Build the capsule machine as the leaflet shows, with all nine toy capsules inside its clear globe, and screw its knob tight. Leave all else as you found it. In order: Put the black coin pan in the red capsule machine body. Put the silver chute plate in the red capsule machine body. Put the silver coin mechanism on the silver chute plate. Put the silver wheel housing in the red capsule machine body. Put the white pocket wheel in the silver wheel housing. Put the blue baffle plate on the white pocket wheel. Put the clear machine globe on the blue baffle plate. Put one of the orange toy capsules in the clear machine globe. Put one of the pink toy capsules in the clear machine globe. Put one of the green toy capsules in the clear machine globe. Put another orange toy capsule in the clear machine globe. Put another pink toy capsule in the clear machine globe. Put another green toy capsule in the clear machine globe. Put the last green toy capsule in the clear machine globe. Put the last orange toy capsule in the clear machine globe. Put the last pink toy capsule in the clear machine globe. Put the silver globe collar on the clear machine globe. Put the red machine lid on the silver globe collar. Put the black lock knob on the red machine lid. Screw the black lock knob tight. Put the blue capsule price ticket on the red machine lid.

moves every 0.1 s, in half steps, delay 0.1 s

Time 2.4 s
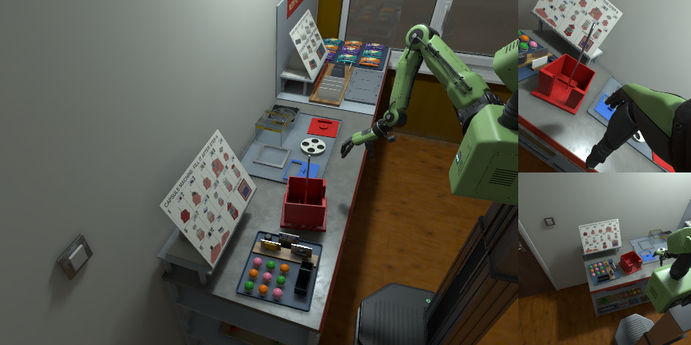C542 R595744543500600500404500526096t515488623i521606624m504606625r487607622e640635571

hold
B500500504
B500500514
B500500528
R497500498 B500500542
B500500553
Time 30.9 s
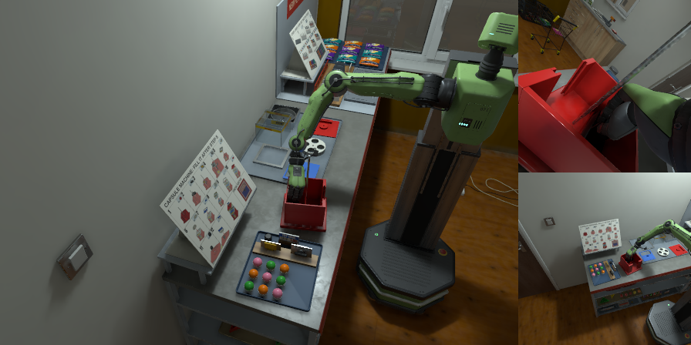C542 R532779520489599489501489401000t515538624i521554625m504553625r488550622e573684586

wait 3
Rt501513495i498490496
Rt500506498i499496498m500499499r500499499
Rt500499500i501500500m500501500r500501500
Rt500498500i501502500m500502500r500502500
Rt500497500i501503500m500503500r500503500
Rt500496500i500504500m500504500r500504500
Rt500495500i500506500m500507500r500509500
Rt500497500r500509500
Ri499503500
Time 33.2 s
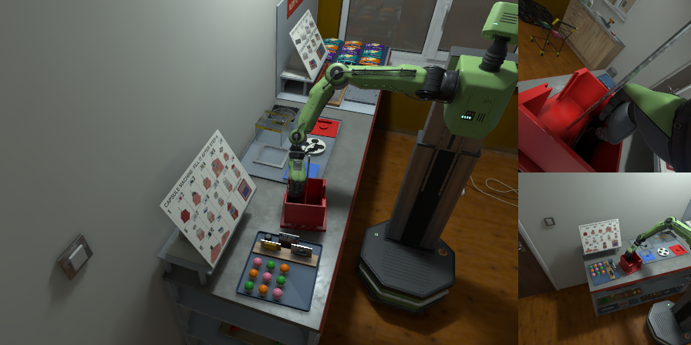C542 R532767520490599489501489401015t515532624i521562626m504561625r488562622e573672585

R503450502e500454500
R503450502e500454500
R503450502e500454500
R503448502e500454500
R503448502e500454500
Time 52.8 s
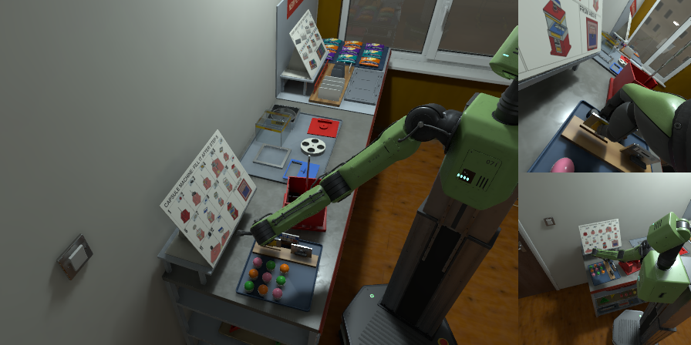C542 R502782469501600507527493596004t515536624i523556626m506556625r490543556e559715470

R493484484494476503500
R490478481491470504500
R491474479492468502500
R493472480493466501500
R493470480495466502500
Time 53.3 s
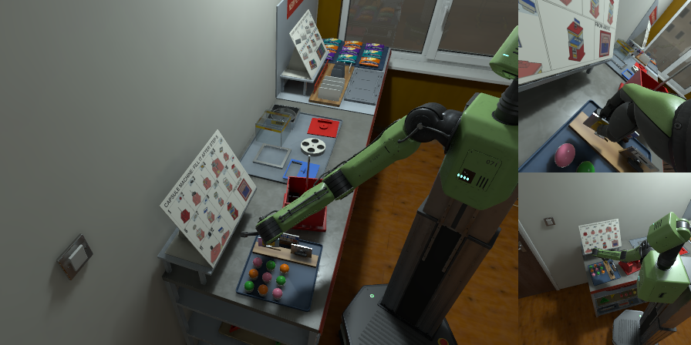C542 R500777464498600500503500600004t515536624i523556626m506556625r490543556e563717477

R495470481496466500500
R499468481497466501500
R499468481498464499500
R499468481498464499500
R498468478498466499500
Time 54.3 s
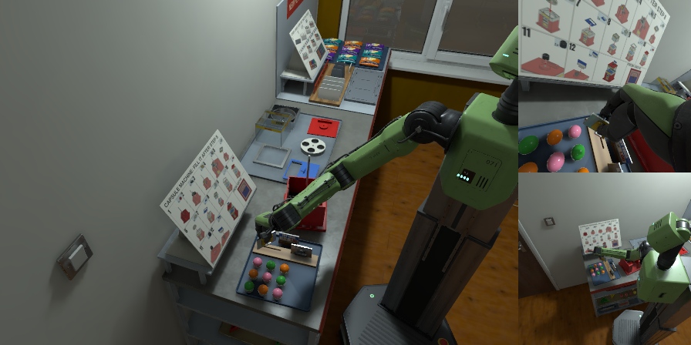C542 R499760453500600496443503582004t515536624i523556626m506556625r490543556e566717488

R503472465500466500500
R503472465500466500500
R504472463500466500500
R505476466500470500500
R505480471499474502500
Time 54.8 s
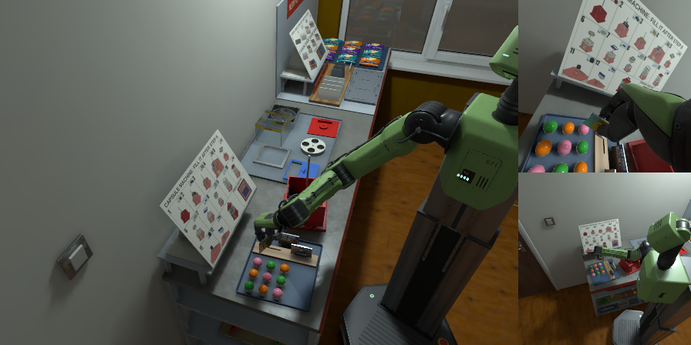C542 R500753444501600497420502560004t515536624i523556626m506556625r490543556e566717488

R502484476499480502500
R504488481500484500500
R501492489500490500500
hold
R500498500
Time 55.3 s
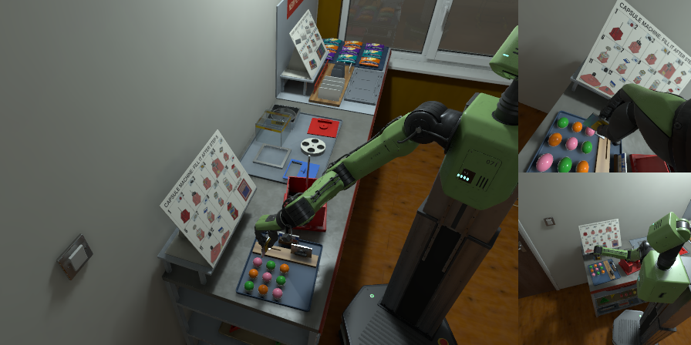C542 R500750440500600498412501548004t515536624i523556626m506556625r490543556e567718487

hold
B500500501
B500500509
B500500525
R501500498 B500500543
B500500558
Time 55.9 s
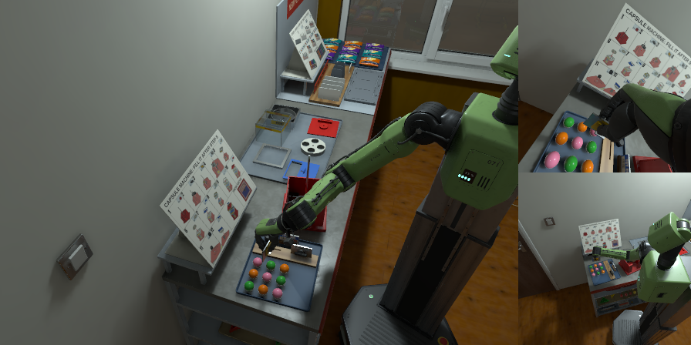C542 R502750430500600497410501543004t515536624i523556626m506556625r490543556e565718481

R500498496 B500500566
R502498497 B500500568
B500500565
B500500556
B500500543
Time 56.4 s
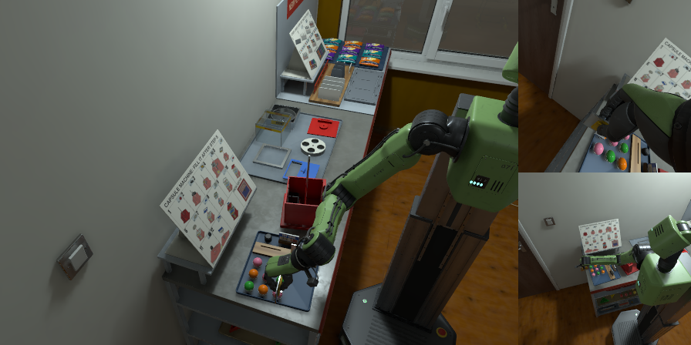C542 R511750394501600497402501520004t515536624i523556626m506556625r490543556e561718459

R499498502 B500500526
B499500509
R500500504 B494500500
B486500498
B478500499
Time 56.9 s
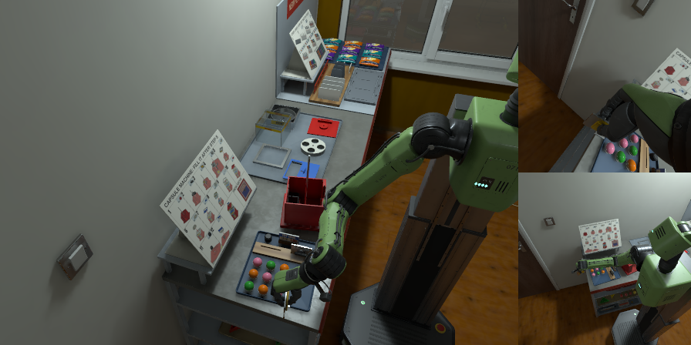C542 R515750390501600498401501516004t515536624i523556626m506556625r490543556e561718457

B470500500
B462500500
B454500501
B448500501
B442500501
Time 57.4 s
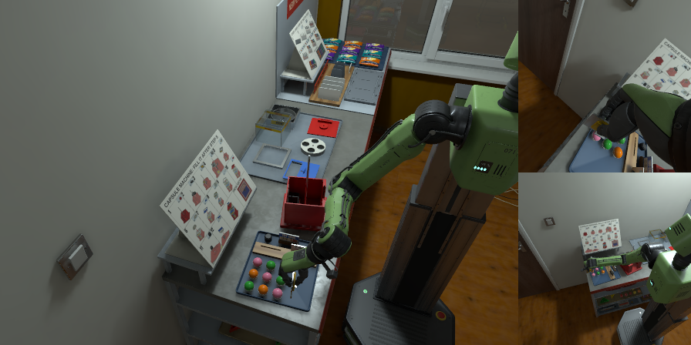C542 R522750409501600498401501516004t515536624i523556626m506556625r490543556e569718477

B438500500
B434500501
R500498500500500500500 B430500501
B427500501
B426500500
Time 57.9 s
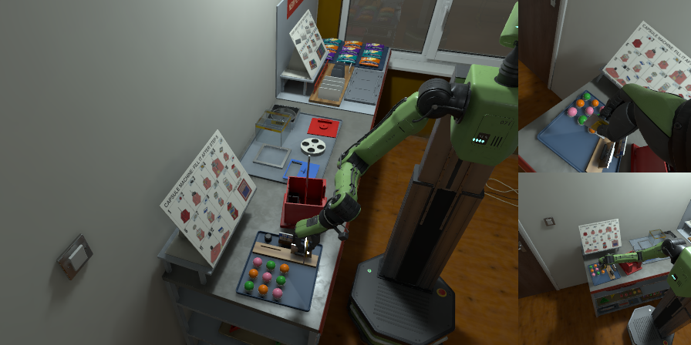C542 R535750442501600498401501516004t515536624i523556626m506556625r490543556e582718509

B426500501
B427500501
B428500501
B431500501
B434500501
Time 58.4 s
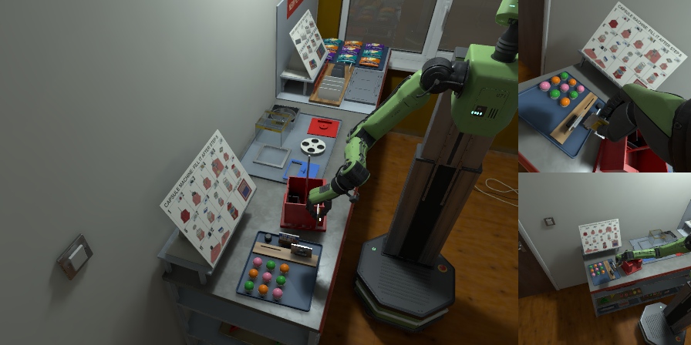C542 R549750477501600498401501516004t515536624i523556626m506556625r490543556e595718544

B439500500
B444500500
B450500500
B456500501
B463500501
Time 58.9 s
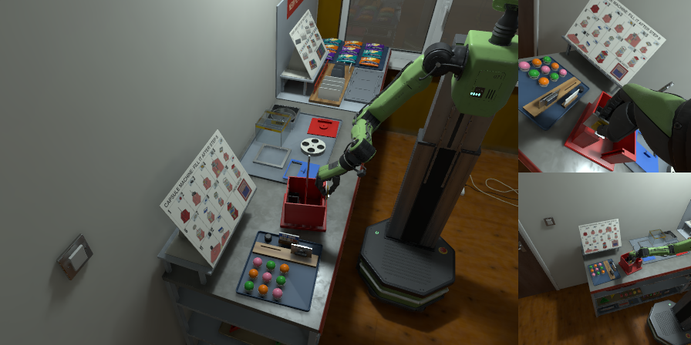C542 R560750503501600497401501515004t515536624i523556626m506556625r490543556e606718570

B471500500
B480500500
B488500500
hold
hold
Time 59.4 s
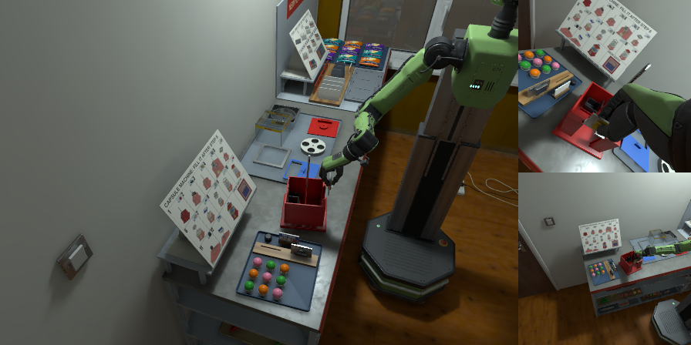C542 R564750512501600497401501515004t515536624i523556626m506556625r490543556e609718579

Rm499488494
hold
hold
hold
R500502500
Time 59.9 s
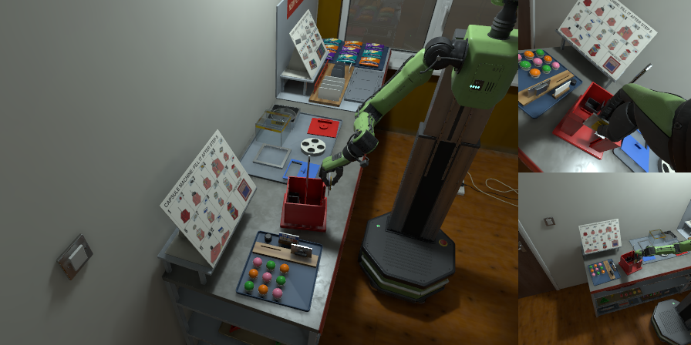C542 R563750512501600498401501515004t515537624i523556626m505556625r490543556e609718579

R496506500
R493508501
R494508503
R494508503
R495508502
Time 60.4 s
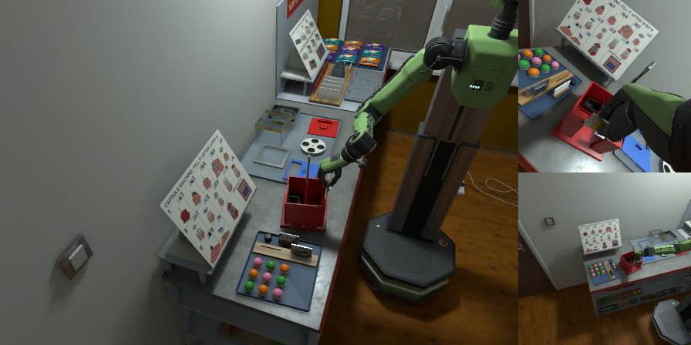C542 R562752512501600498401501515004t515537624i523556626m505556625r490543556e609718580

R493508501
R495508502499500502500
R494508503
R496508503
R499508502
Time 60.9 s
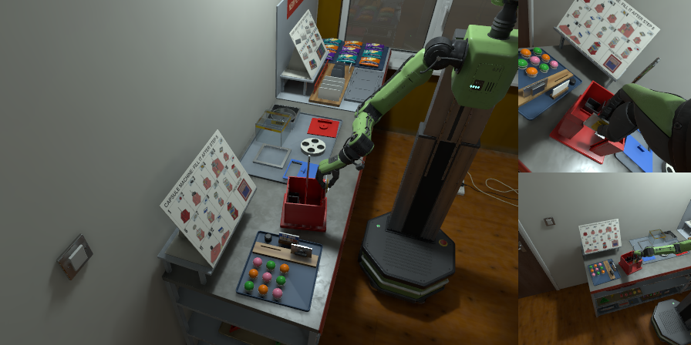C542 R560755513500600497401501515004t515537624i523556626m505556625r490543556e609718580

R503506502498502499500
R504502500
R501500498
R497500496
R499500497
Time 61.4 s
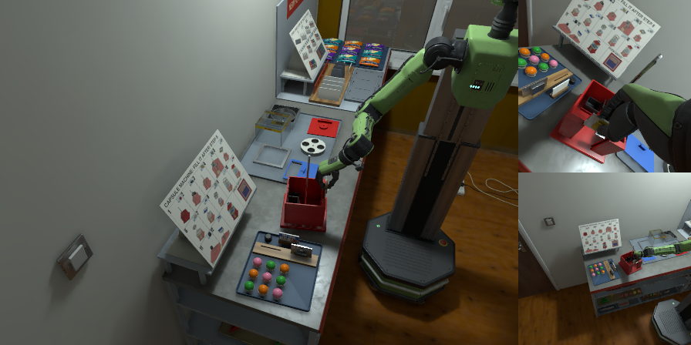C542 R560756513501600496401501516004t515537624i523556626m505556625r490543556e610718580

R505500498497498501500
R503500502499500502500
R498500503502500501500
R499500502
R504500500500500500500
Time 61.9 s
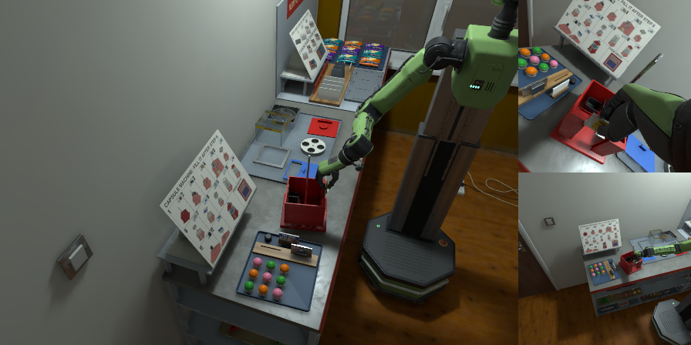C542 R560756513500600496401501516004t515537624i523556626m505556625r490543556e610718581

R503500499
R497502498
R497502498
R503504499498500499500
R504506500
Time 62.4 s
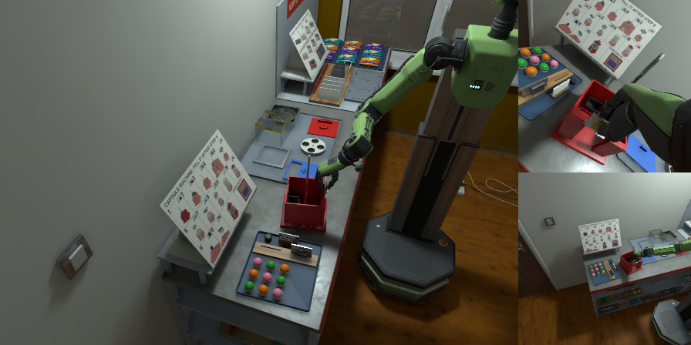C542 R560757513500600496401501516004t515537624i523556626m505556625r490543556e610718581

R503506502497500501500
hold
hold
hold
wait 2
R502498497
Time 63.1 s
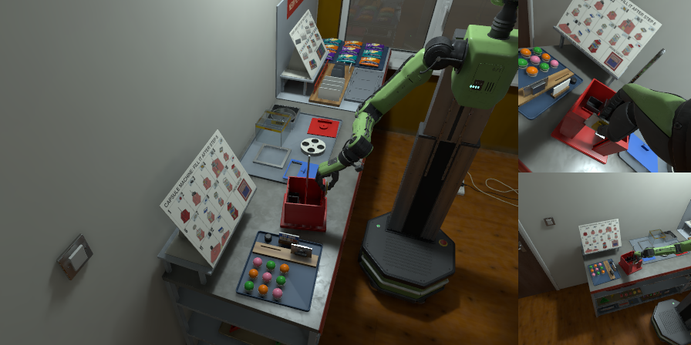C542 R560758513500600495401501516004t515537624i523556626m505556625r490543556e610718582

hold
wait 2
R503502499
R503512499e501514498
R503528499e501532498
R503544499e501544498
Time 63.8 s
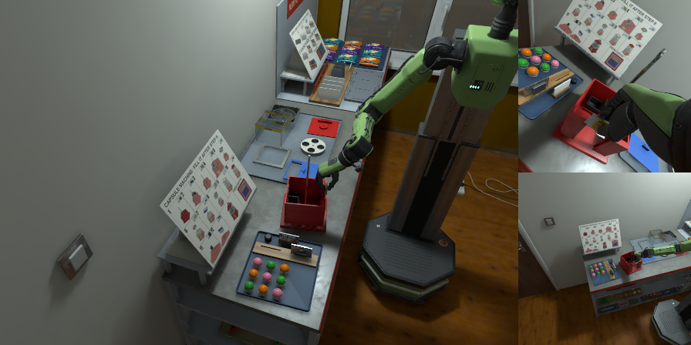C542 R560759513500600494401501516004t515537624i523556626m505556625r490543556e610721582

R501554498e503548499
R503558499t503526489i497483493m500488495e505548498
R503554499e503548499
R503548499e501546498
R503546499e501546498
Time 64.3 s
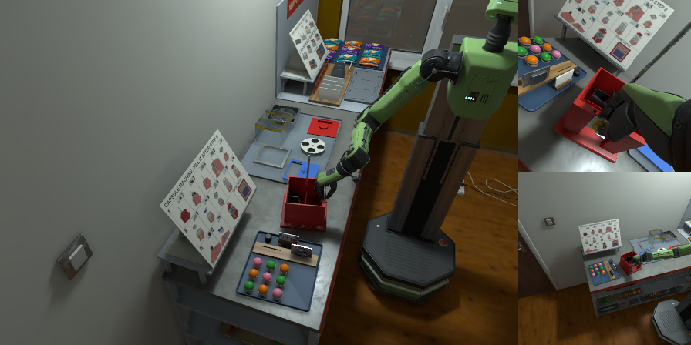C542 R560773513500600494401501516004t514537624i522556626m504556626r490543556e611734582

R503544499e501546498
R503546499e501546498
R503542499e499546497
R503530499e497540496
R503514499
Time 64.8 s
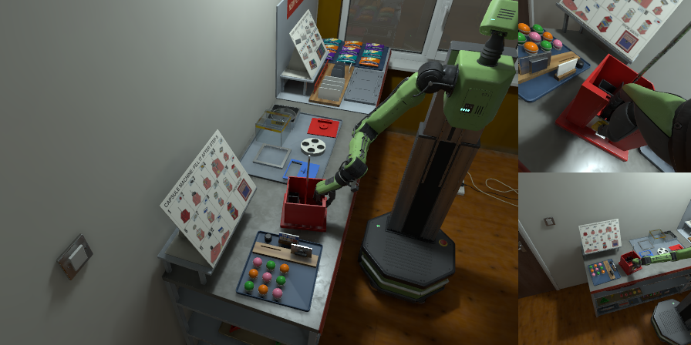C542 R560785513500600494401501516004t514537624i522556626m504556626r490543556e610746582

hold
hold
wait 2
R500498500
hold
hold
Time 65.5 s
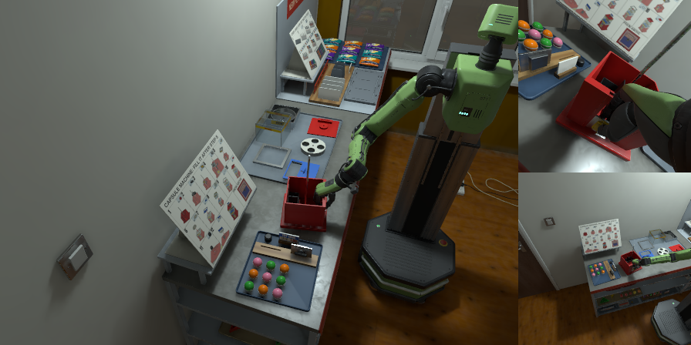C542 R560785513500600495401501516004t514537624i522556626m504556626r490543556e610746582

hold
Rt502518493i499487495m501491496
Rt501505499i500496499m500497499
Rt500499500i500501500m500501500
Rt500498500i499502500m499502500
R503502499t500497500i499503500m499503500
Rt500497500i499505500m499504500
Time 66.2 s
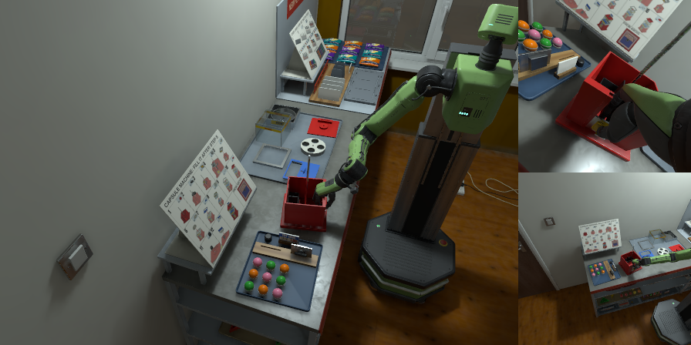C542 R560785513500600495401501516010t514533624i522558626m504559626r490543556e610746582

Rt500495500i500507500m501506500r500498505
Rt501497500i501505499r500499505
Ri502502499m502503499r500499505
Rr500499505
R500496500m501500500r500499505
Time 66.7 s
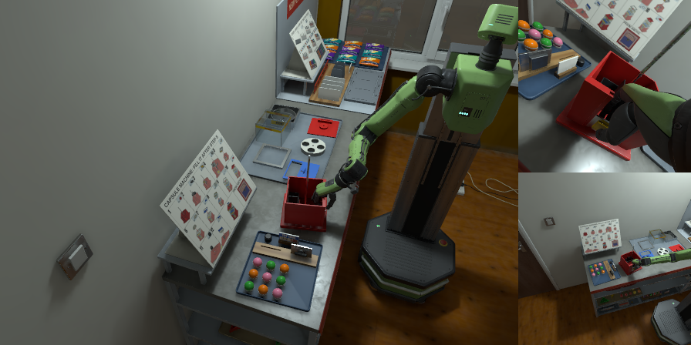C542 R560785513500600495401501516020t515530624i523564625m506565625r490541562e610746582

R501480498502500501500
R501462498503500502500
R501442498506502501500
R501428498509502500500
R501424498509502500500
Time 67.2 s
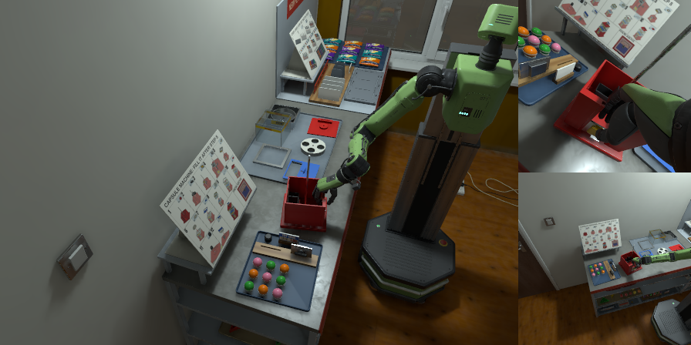C542 R561774512499600499401499517020t515529624i523564625m506564626r490540566e607744578

R501428498509500500500
R500440500506500501500
R500454500504500500500
R500476500
hold
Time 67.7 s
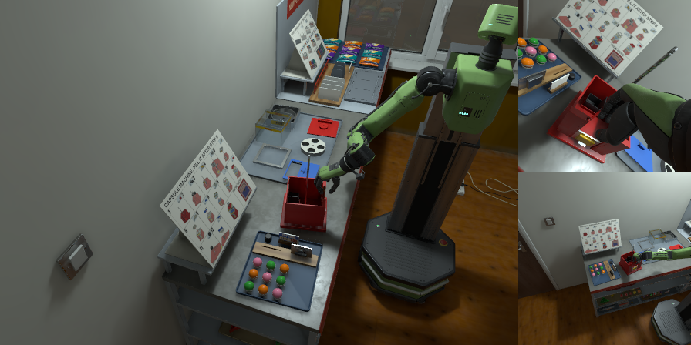C542 R561760512498600504401497517020t515529624i523564625m506564626r490540566e603741573

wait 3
R499502502
hold
R499500502500500500500
R500500500
hold
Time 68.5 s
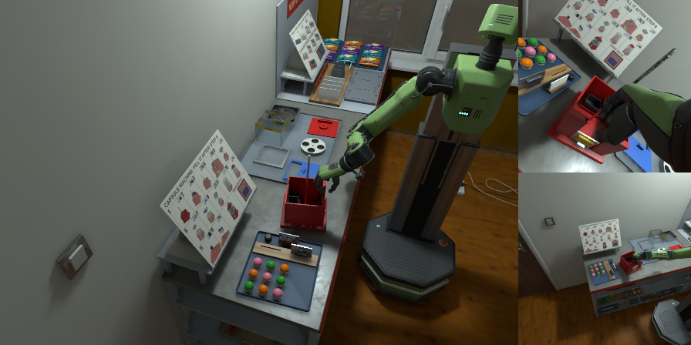C542 R560761513498600504401497517020t515529624i523564625m506564626r490540566e603741574

hold
R500496500
R500486500e500486500
R500472500e500472500
R502460501e500460500
R502452501e498456499
R500444500e497452496
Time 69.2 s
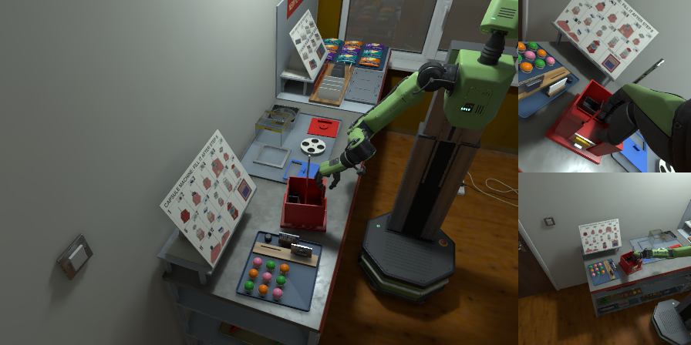C542 R560753513498600504402497517020t515529624i523564625m506564626r490540566e603733573

R500446500e497452498
R500452500e500454500
R502454501e500454500
R502456501e500454500
R500454500e500454500
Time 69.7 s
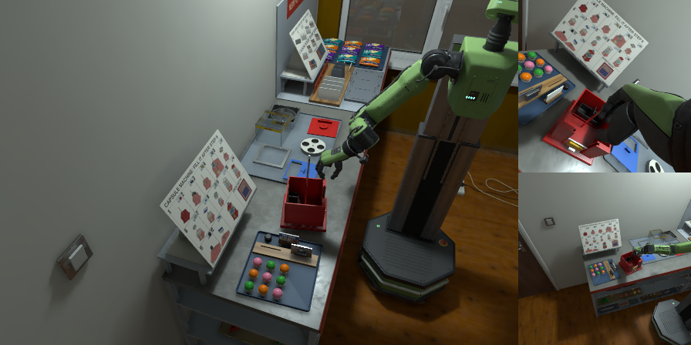C542 R561740512498600504402497517020t515529624i523564625m506564626r490540566e603721573

R499452502e500454500
R500452500e500454500
R500452500e500454500
R500454500e500454500
R500458500e501456503
